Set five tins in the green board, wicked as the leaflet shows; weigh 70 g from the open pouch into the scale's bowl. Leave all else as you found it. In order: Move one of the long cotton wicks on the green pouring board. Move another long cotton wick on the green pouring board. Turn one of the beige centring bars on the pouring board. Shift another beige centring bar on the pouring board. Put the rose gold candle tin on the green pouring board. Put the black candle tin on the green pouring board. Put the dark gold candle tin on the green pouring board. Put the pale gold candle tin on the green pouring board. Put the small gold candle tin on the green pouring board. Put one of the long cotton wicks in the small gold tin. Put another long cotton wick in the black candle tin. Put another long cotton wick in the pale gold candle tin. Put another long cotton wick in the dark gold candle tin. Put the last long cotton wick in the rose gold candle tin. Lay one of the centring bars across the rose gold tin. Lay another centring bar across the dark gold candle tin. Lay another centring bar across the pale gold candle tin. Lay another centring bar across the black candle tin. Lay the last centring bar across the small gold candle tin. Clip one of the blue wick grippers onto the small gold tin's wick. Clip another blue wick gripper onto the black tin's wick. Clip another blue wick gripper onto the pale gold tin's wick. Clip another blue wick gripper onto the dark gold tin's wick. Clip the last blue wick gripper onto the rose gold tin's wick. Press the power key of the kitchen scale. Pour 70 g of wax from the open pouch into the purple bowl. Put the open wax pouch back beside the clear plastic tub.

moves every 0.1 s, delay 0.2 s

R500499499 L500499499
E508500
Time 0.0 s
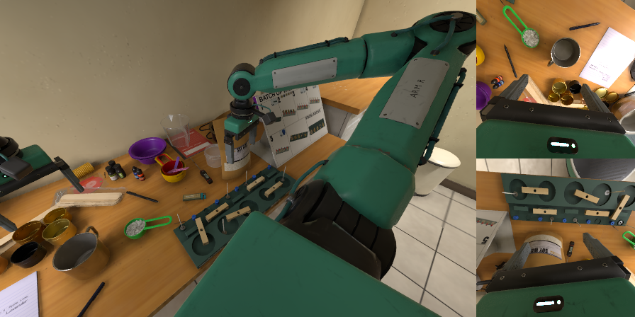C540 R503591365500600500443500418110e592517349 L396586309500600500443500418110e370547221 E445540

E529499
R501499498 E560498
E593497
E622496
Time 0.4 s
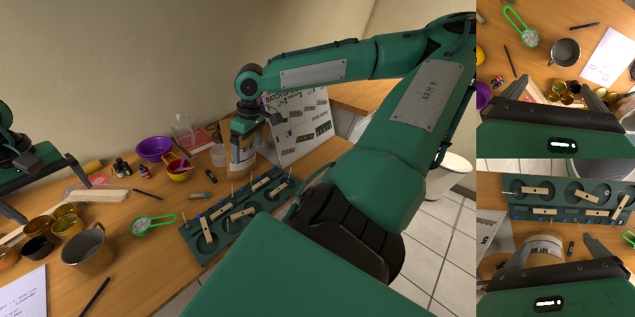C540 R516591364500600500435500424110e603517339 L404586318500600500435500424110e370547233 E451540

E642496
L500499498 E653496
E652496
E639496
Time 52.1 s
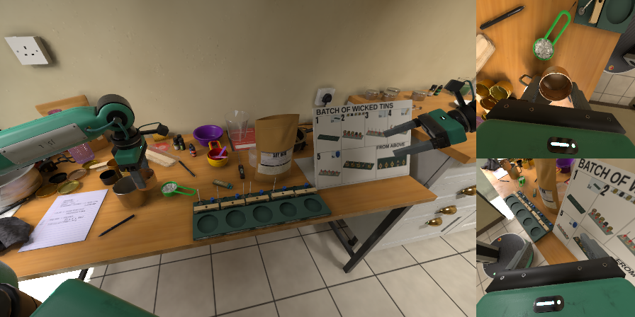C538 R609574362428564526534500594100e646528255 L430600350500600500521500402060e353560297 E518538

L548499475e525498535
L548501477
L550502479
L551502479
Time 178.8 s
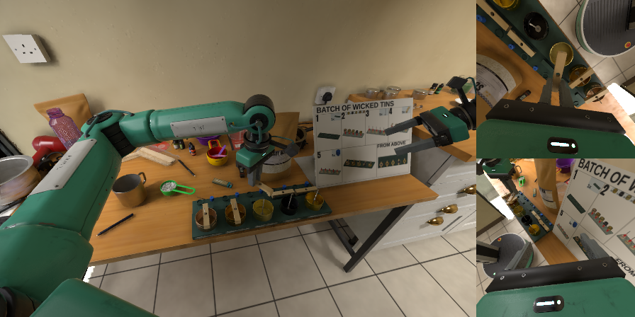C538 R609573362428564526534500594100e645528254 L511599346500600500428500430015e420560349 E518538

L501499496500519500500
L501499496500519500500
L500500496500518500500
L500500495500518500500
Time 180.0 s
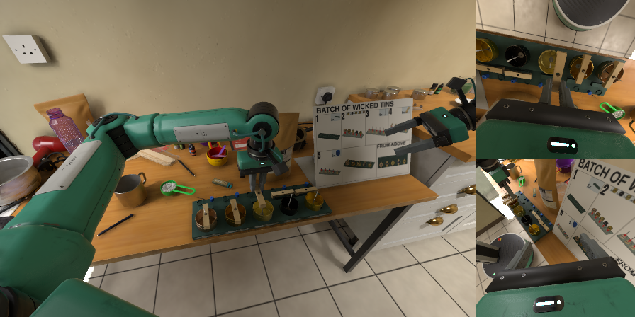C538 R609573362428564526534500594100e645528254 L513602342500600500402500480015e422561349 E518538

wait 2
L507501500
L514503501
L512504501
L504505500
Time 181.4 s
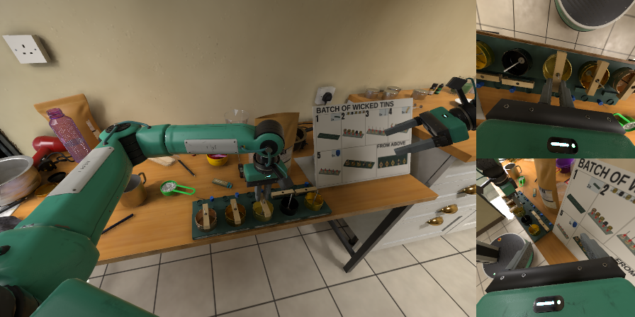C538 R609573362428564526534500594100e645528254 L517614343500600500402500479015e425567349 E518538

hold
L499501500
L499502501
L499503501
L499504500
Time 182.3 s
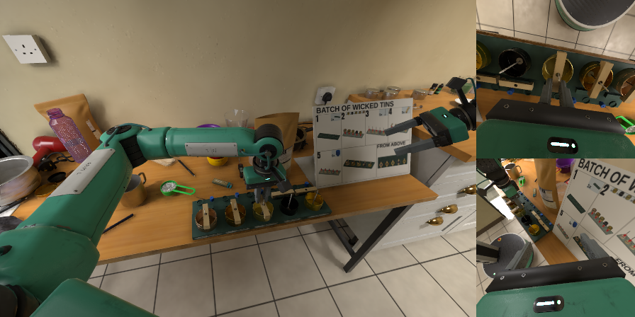C538 R609573362428564526534500594100e645528254 L517616343500600500402500479015e425569349 E518538

hold
L499499499500500500514
L499499499500500500509
hold
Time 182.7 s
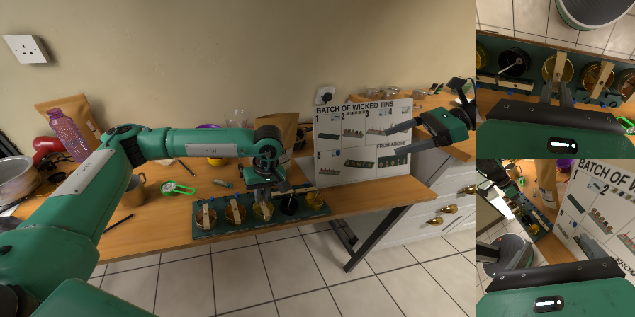C538 R609573362428564526534500594100e645528254 L517616343500600500402500479019e425569349 E518538

hold
hold
hold
hold
hold
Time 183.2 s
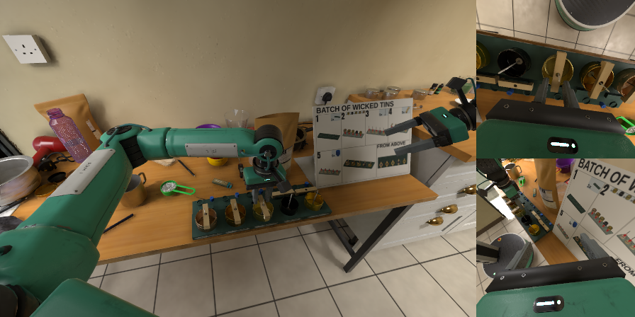C538 R609573362428564526534500594100e645528254 L517616343500600500402500479024e425569349 E518538

L499494500
L499485500
L498477500
L498473499
L499476499500496500500
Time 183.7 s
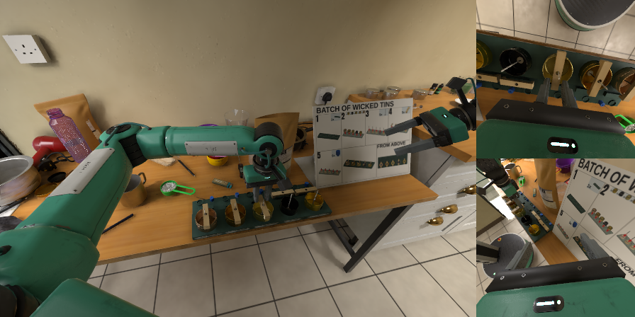C538 R609573362428564526534500594100e645528254 L517612343500600500402500479024e425566349 E518538

L501485499500489500500
L502492501500483500500
L503495503500481500500
L504496504500482500500
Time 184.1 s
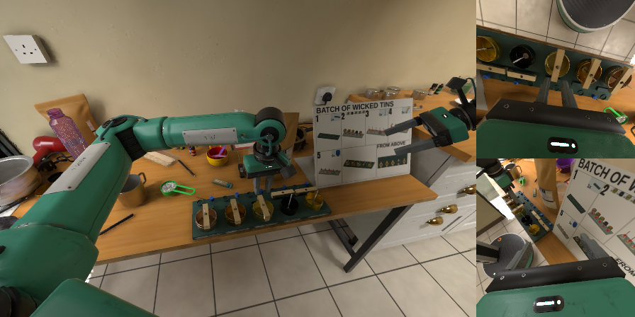C538 R609573362428564526534500594100e645528254 L518604343500600500405500469024e426563350 E518538

L505497504500482500500
L506498504500481500500
L506499504500481500500
L505499504501481499500
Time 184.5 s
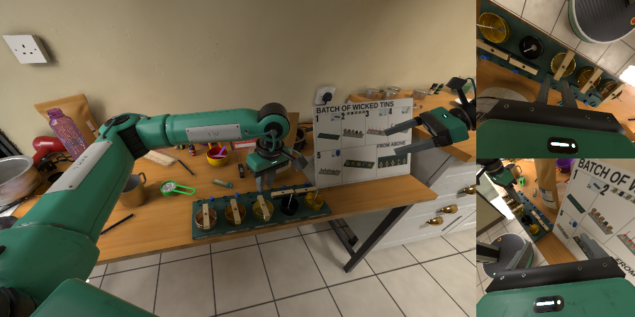C538 R609573362428564526534500594100e645528254 L520603345500600499417499445024e428562350 E518538

L505499505501481499500
L505498505500482500500
L505499504500482500500
L505499505500482500500
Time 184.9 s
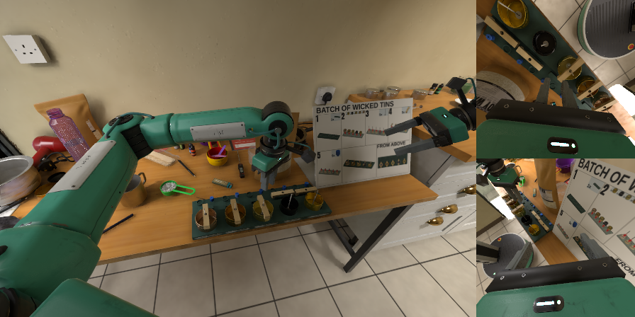C538 R609573362428564526534500594100e645528254 L522603348500600500436500423024e431562350 E518538

L504499505500481500500
L505499505500481500500
L505500504501481500500e506497501
L506500504501482500500
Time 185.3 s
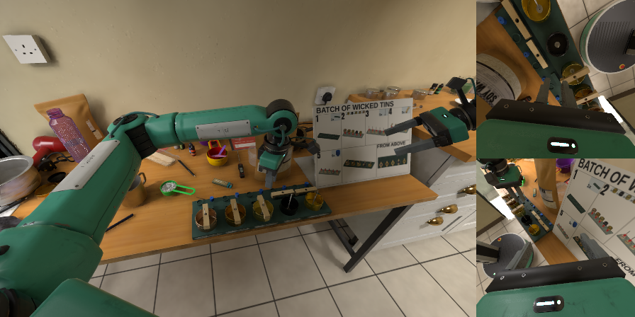C538 R609573362428564526534500594100e645528254 L525603350500600499459499409024e433561351 E518538

L505500504500482499500
L505500505500482499500
L505500505500481500500
L505501504500481500500
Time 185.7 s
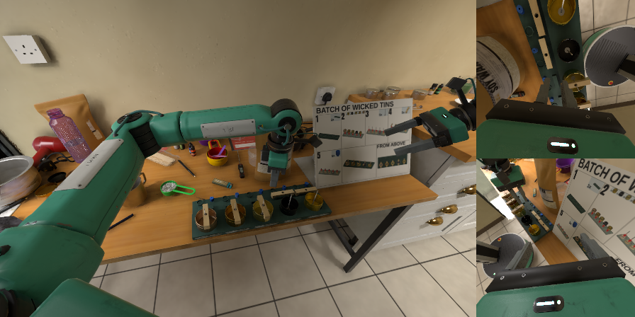C538 R609573362428564526534500594100e645528254 L527603352500600500485500401024e435561351 E518538

L505502504500482500500
L505505505501485500500
L506509505501489500500
L506516503500494500500
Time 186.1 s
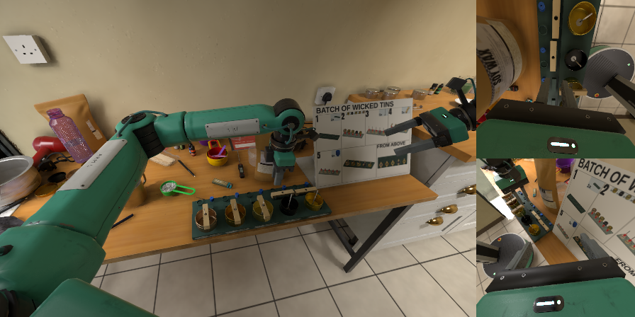C538 R609573362428564526534500594100e645528254 L530604354500600500512500401024e438561351 E518538

L503522502
L501521501
L499513500500500499500
L498505500
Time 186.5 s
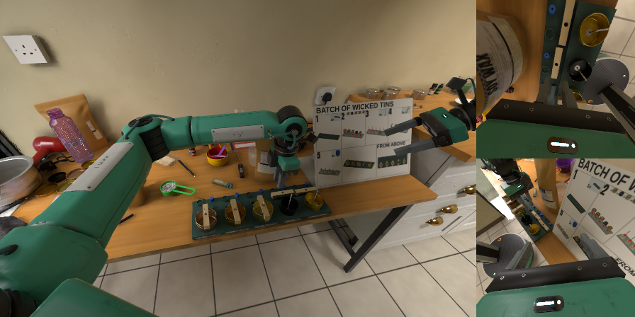C538 R609573362428564526534500594100e645528254 L532612356499600500520500402024e440565351 E518538

hold
L499499499
hold
hold
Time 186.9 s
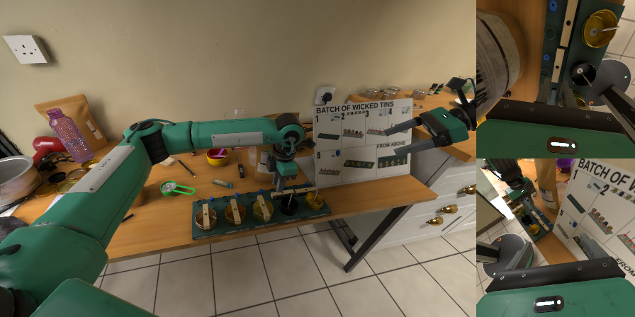C538 R609573362428564526534500594100e645528254 L532615356500600500520500402024e439566351 E518538

L499501499
L500504499
L500510500
L500515500
L498517499
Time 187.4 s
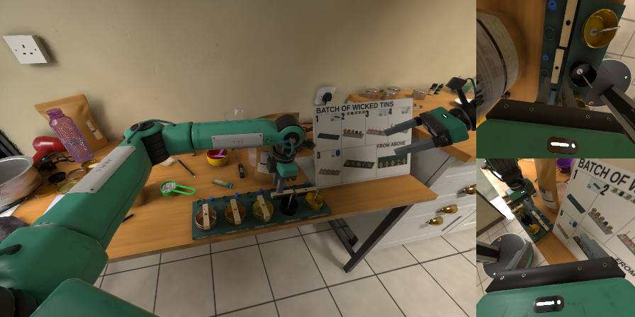C538 R609573362428564526534500594100e645528254 L533617356500600500520500402024e440567351 E518538

L497517499
L498511499
L499505499
hold
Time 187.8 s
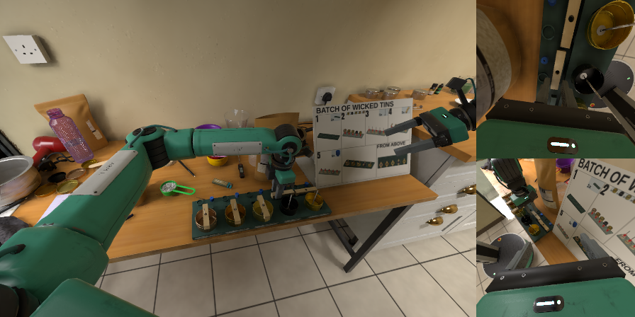C538 R609573362428564526534500594100e645528254 L532623356500600500520500402024e439570350 E518538

L499500499
hold
hold
L499499500500500500476
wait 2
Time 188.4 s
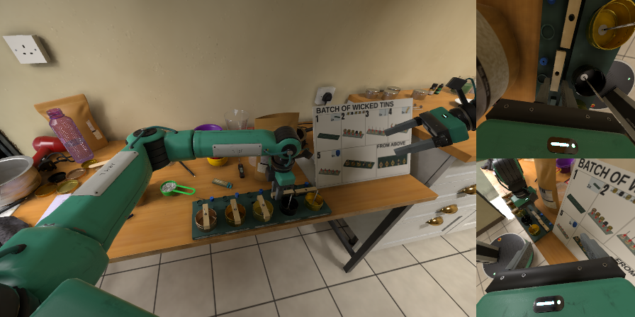C538 R609573362428564526534500594100e645528254 L532624356500600500520500402024e439571350 E518538

hold
L499496499
L499490499
L499477499
L498463499
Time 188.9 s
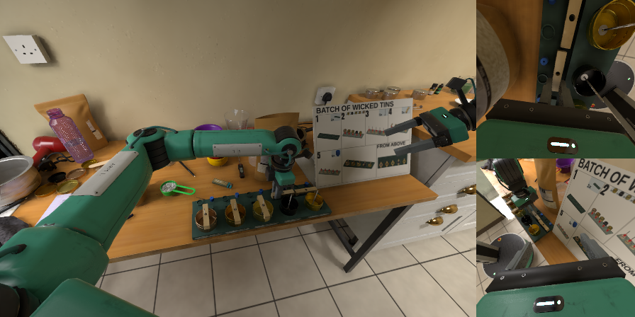C538 R609573362428564526534500594100e645528254 L532624356500600500520500402015e439571350 E518538

L499457497
L500462494
L501472494500504500500
L500485496500511500500
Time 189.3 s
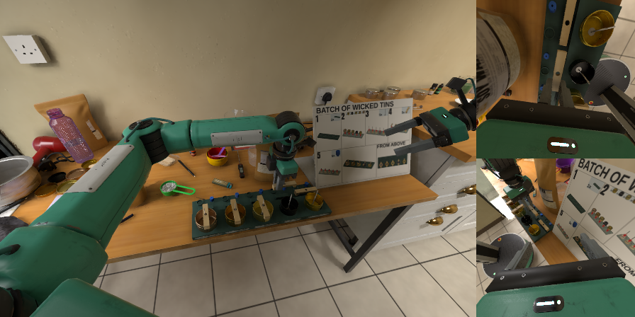C538 R609573362428564526534500594100e645528254 L532609355500600500520500402015e440563351 E518538

L499493499500516500500
L499496499500519500500
L499496499500519500500
L500496498500519500500
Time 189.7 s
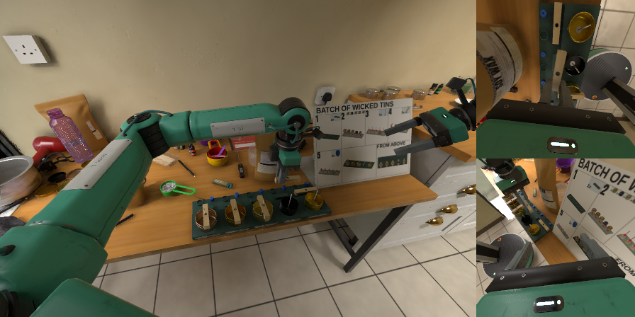C538 R609573362428564526534500594100e645528254 L533603354500600500506500400015e440561351 E518538

L500496499500518500500
L500496498500518500500
L499496498500519500500
L499496498500519500500
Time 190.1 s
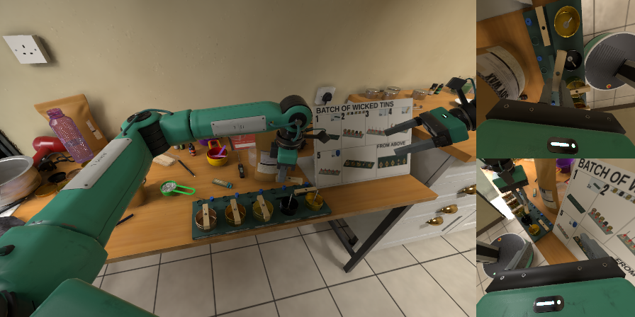C538 R609573362428564526534500594100e645528254 L533602354500600500478500402015e441560351 E518538

L499497498500518499500
L500498497500518499500
L500498496500518500500
L500498496500519500500
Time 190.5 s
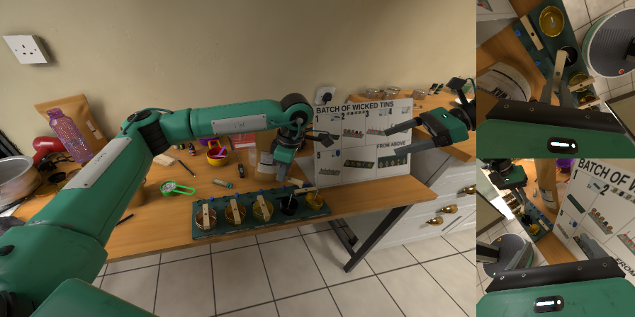C538 R609573362428564526534500594100e645528254 L533600353500600500450500414015e441560351 E518538

L500499496500519500500
L500500496500519500500
L500500496500518500500
L500499497500518500500
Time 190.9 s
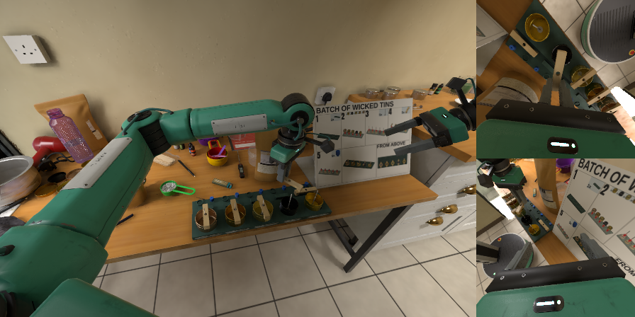C538 R609573362428564526534500594100e645528254 L534600351500600500428500431015e442560351 E518538

L500499497500519500500
L500499496500519500500
L500499496500518500500
L500499496500518500500
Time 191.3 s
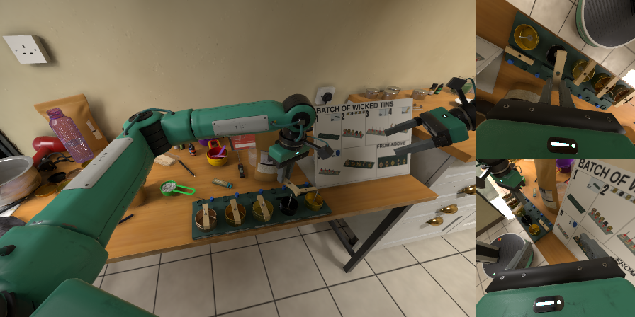C538 R609573362428564526534500594100e645528254 L534600350500600500412500453015e442560351 E518538

L500501496500516499500
L500504495500511499500
L500506495500506500500
L500505496
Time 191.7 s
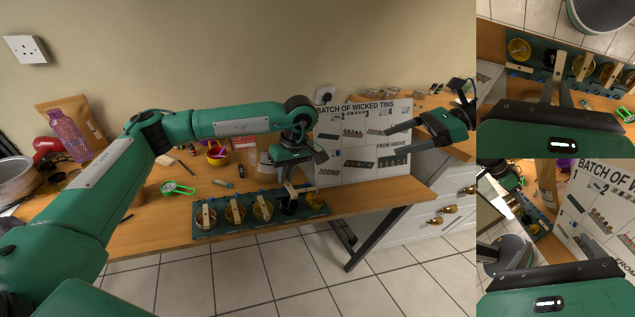C538 R609573362428564526534500594100e645528254 L535601349500600500403500476015e442561351 E518538

L500502497
L499500498
hold
hold
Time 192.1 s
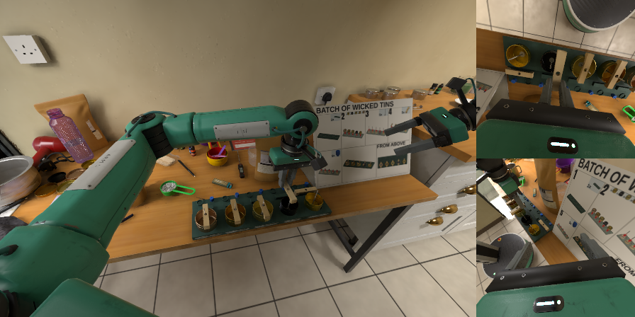C538 R609573362428564526534500594100e645528254 L535603347500600500402500480015e443561351 E518538

hold
L506501501
L512503503
L510504502
L504504501
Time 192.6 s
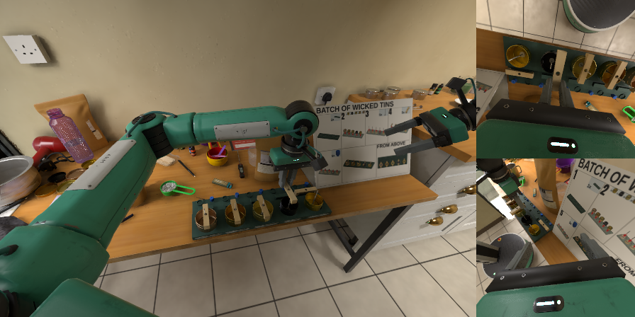C538 R609573362428564526534500594100e645528254 L537603348500600500402500479015e446562351 E518538

L500511500
L500519500
L500522500
L499519499
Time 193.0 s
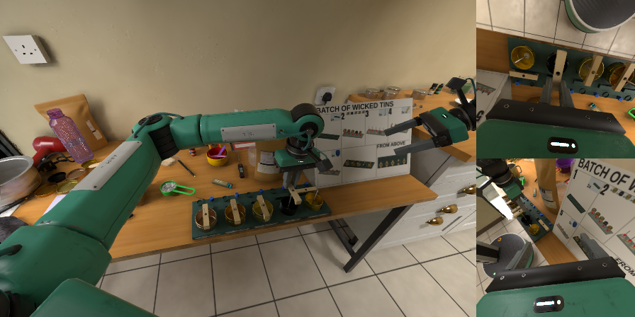C538 R609573362428564526534500594100e645528254 L539607348500600500402500479015e447564351 E518538

L498513499
L498506499
hold
hold
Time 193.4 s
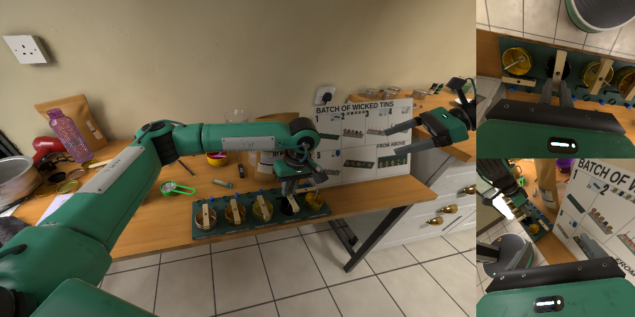C538 R609573362428564526534500594100e645528254 L539615348500600500402500479015e446567351 E518538

hold
L499500500
L499502501
L498505500
L498508499
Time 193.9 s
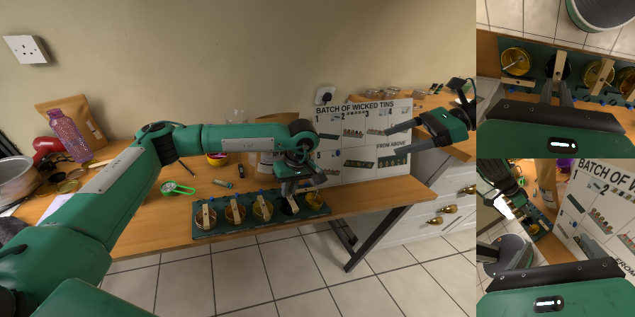C538 R609573362428564526534500594100e645528254 L539615349500600500402500479015e446568351 E518538

L498507499
L499504500
hold
hold
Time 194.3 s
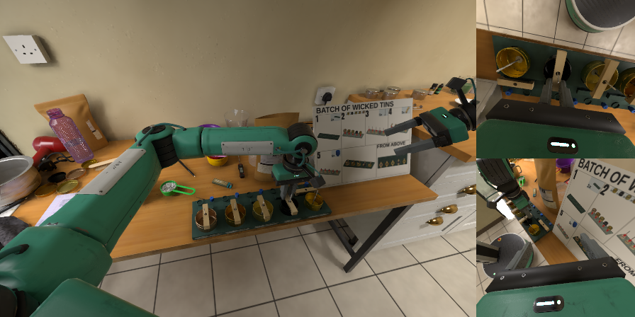C538 R609573362428564526534500594100e645528254 L539618349500600500402500479015e446569350 E518538

L499500499500500500514
L499500500500500500509
hold
L499500499
L499498499
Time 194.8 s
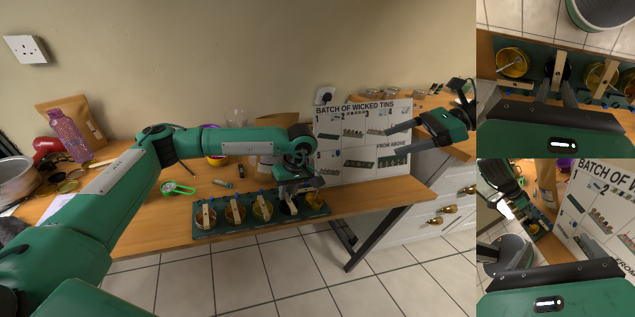C538 R609573362428564526534500594100e645528254 L539618349500600500402500479024e446569350 E518538

L498488499
L497477499
L498471499
L499471499500499500500
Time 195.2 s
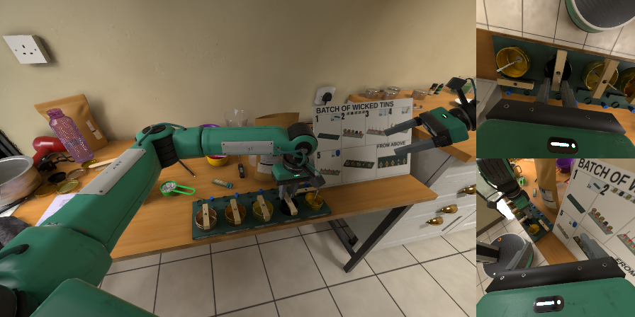C538 R609573362428564526534500594100e645528254 L539615349500600500402500479024e446567351 E518538

L501480499500493500500
L502488500500485500500
L503493502500482500500
L504495503500481500500
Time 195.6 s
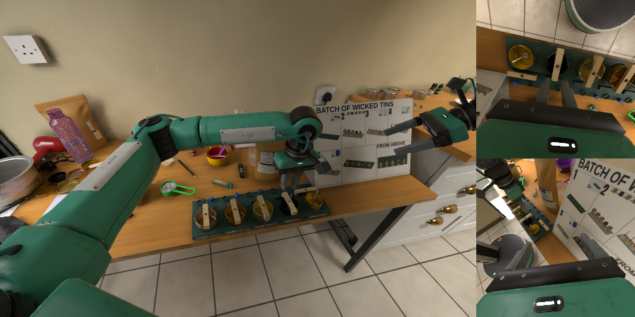C538 R609573362428564526534500594100e645528254 L539606349500600500404500473024e447562351 E518538

L504496503501481500500
L504497503501481500500
L505498504500482499500
L505498504500482499500
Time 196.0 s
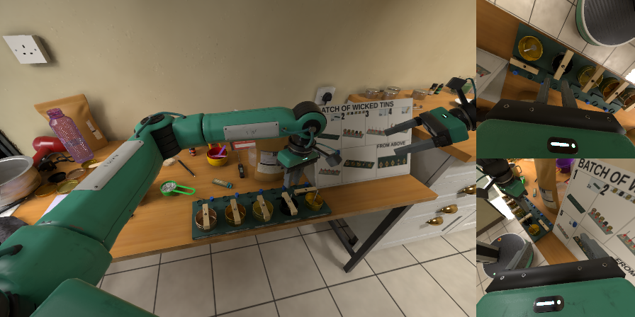C538 R609573362428564526534500594100e645528254 L541604350499600500415500447024e449561351 E518538

L505499505500481500500
L505499505500481500500
L504499504500482500500
L504499504501482500500
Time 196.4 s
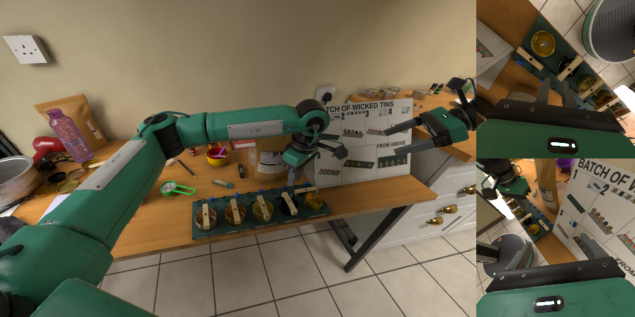C538 R609573362428564526534500594100e645528254 L543604352500600500433499426024e452561350 E518538

L504499503501482500500
L504499503500481499500
L504500504500481499500
L504500504500482500500
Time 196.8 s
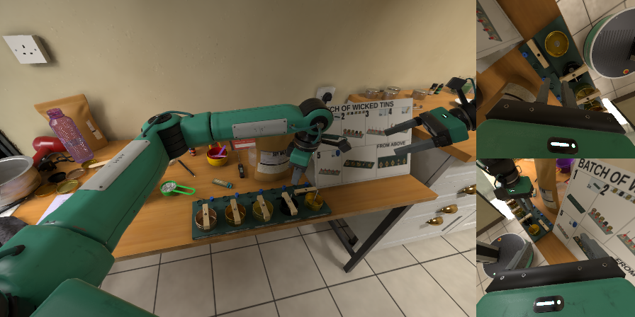C538 R609573362428564526534500594100e645528254 L546604354500600500455500411024e454561350 E518538

L504499504500482500500
L505498503500482500500
L505499503500481500500
L504499503500481500500
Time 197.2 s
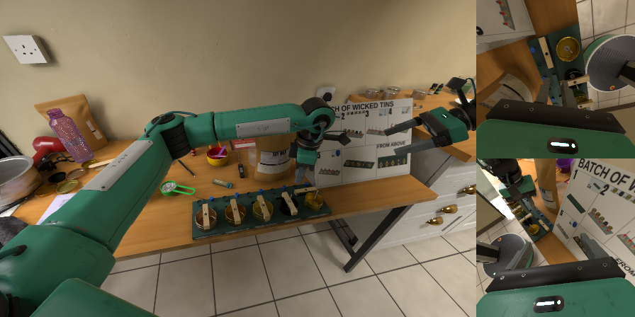C538 R609573362428564526534500594100e645528254 L548604356500600500481500402024e456561350 E518538

L504501503501481500500
L505503503501483500500
L505508504500486499500
L505514504500490499500
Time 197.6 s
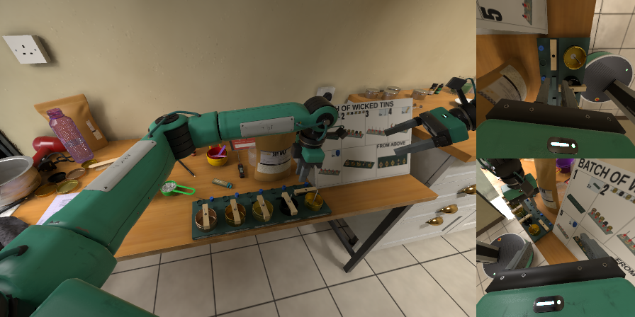C538 R609573362428564526534500594100e645528254 L550604358500600500509500400024e459561349 E518538

L503521503
L502524500
L501517499
L499508499
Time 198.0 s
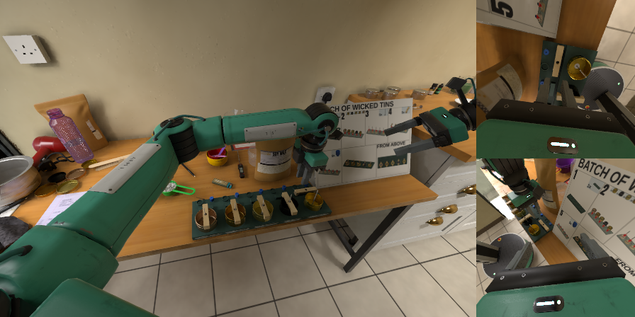C538 R609573362428564526534500594100e645528254 L552612359500600500521500402024e460565349 E518538

hold
L499500500500500500500
hold
hold
